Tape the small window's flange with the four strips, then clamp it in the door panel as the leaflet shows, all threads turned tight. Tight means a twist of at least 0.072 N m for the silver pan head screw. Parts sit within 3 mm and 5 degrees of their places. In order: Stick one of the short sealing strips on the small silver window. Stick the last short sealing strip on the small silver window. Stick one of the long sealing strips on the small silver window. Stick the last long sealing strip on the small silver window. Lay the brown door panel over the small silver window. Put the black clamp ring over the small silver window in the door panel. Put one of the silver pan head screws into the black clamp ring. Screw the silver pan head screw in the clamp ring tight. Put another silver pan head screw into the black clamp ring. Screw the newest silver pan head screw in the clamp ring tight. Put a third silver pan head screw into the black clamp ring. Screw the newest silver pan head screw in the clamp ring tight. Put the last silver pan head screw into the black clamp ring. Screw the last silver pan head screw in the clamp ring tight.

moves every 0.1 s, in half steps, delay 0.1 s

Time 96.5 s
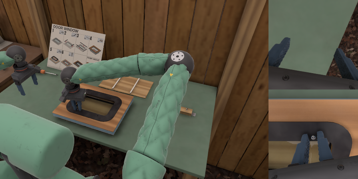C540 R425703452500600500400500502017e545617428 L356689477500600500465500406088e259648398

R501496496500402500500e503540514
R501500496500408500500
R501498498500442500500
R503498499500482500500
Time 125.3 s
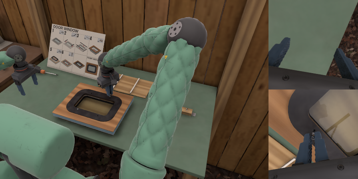C540 R465697476500600500424500435008e540572399 L356689477500600500465500406088e259648398

R502510494500508500500
R503512497e514530525
R501510498e517534526
R503508499e514530523
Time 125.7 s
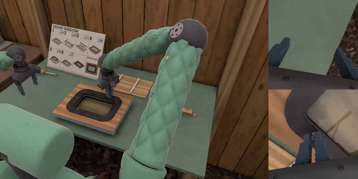C540 R465699475500600500420500440008e543575400 L356689477500600500465500406088e259648398

Re505522519
hold
hold
hold
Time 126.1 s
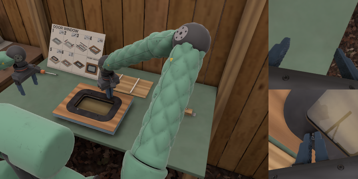C540 R465701475500600500420500439008e545578402 L356689477500600500465500406088e259648398

hold
hold
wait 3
R503502497e504520517
R503508497e511530522
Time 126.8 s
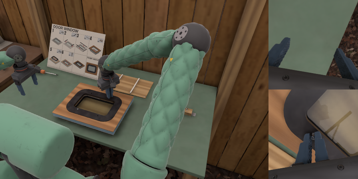C540 R465701475500600500420500439008e545578402 L356689477500600500465500406088e259648398

R503510499e513532522
R501508498500508500500e506526522
R501502498500548500500e480500512
R501500498499588502500e452472500
